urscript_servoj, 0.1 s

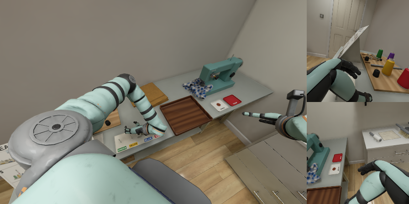R joints 74 71 -67 132 -158 94 -46, 469 -169 340, 45 59 -67, 49 -79 -36, 81, tips 13 -10 103, 18 89 104, 3 90 105. L joints 72 37 -122 102 -141 131 43, 265 343 101, 26 82 -51, 94 -33 -5, 47, tips 12 -9 105, 18 -68 105, 3 -68 105. Torso joints 336. Base. Head 32 47. Camera 82 41 684, 55 36 -75, 53 -85 -2
servoj([1.2834, 1.2464, -1.1674, 2.3080, -2.7568, 1.6414, -0.7975]) # right
rq_move(0) # right
set_thumb([0.013, -0.010, 0.103]) # right
set_index([0.018, 0.089, 0.104]) # right
set_middle([0.003, 0.090, 0.105]) # right
servoj([1.2592, 0.6391, -2.1349, 1.7776, -2.4624, 2.2808, 0.7429]) # left
rq_move(107) # left
set_thumb([0.012, -0.009, 0.105]) # left
set_index([0.018, -0.068, 0.105]) # left
set_middle([0.003, -0.068, 0.105]) # left
set_torso([0.336])
set_base([0.000, 0.000, 0.0000])
set_head([0.5585, 0.8188])

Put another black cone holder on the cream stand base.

servoj([1.2299, 0.7757, -2.1962, 1.8516, -2.5139, 2.1857, 0.7552]) # left
rq_move(108) # left
set_thumb([0.013, -0.010, 0.105]) # left
set_middle([0.003, -0.069, 0.105]) # left
set_base([0.000, 0.000, -0.0001])
